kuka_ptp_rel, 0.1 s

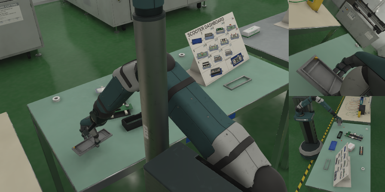R joints -93 52 87 5 -1, 15 665 78, 1 0 -100, -6 100 0, 53, tips 15 13 124, 24 82 126, 7 82 125. Torso joints 662. Base. Camera -357 -188 871, 50 66 -56, 77 -64 -7

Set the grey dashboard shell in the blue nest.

PTP_REL {A1 -0.47, A2 -0.15, A3 -0.17, A4 0.30, A5 0.06}
GRIP(38.3)
